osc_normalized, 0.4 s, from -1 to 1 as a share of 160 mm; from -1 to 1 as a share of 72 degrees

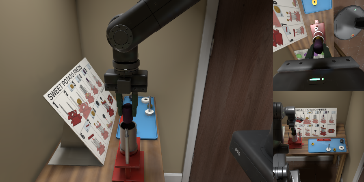R 516 -102 218, 0 0 -100, -99 16 0, 29. Base. Camera 512 359 498, -4 -90 -43, -100 5 0

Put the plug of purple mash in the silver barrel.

[0.001, 0.000, -0.150, 0.000, 0.000, 0.000, 0.50, 0.000, 0.000, 0.000]
